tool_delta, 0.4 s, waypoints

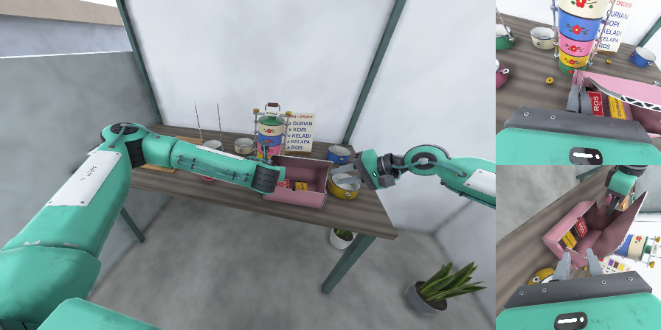R 302 362 423, -58 66 48, -57 -74 34, 32. L 86 404 519, 19 50 84, 98 -2 -21, 2. Base. Camera 537, 0 60 80, 100 0 0

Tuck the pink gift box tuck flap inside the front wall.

R490505485475533530501 L498500501500498500498 B500500500
